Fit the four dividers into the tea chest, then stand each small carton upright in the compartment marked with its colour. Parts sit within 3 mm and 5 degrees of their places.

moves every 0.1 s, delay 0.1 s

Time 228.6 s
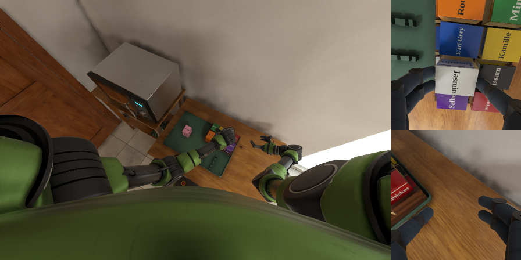C565 R611726334476569568594499533066t500458645i512541646m488541646e577649258 L553724333500600499551500586056t500537645i512464646m488464647e474647272 E505566

hold
hold
hold
hold
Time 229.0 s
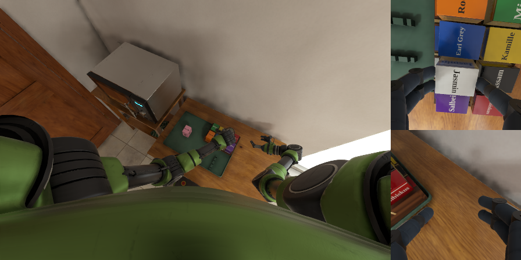C565 R611726334476569568594499533066t500458645i512541646m488541646e577649258 L553725333500600499551501586056t500537645i512464647m488464647e474647272 E505566

Lt500496500i500503500m500503500
L499498499t500499500i500501500m500501500
Lt500501500i500499500m500499500
L499495499t500502500i500498500m500498500
L499485499t500504500i500496500m500496500
L498473501t500505500i500495500m500495500
L496459506t500509500i500492500m500492500
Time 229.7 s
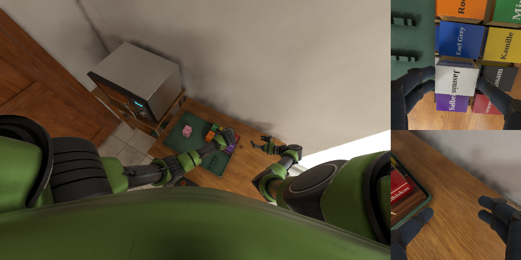C565 R611726334476569568594499533066t500458645i512541646m488541646e577649258 L553724332500600499551501586060t500539645i512462647m488462647e474647272 E505566

L492451514t500507500
L488448523
L485449529
L484455530
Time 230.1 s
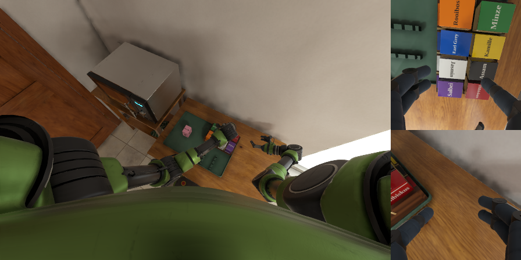C565 R611726334476569568594499533066t500458645i512541646m488541646e577649258 L552710336500600500551500586075t500547645i512455647m488455647e472647272 E505566

L486463526
L490475517
hold
L497494503
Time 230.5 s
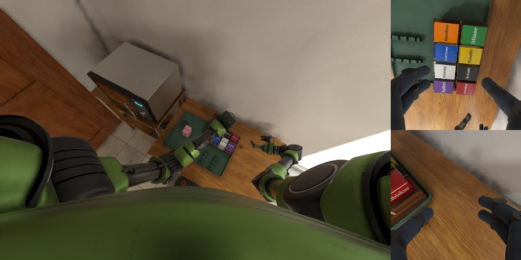C565 R611726334476569568594499533066t500458645i512541646m488541646e577649258 L548698345500600499551500586076t500547645i512454647m488454647e472647274 E505566

hold
hold
hold
hold
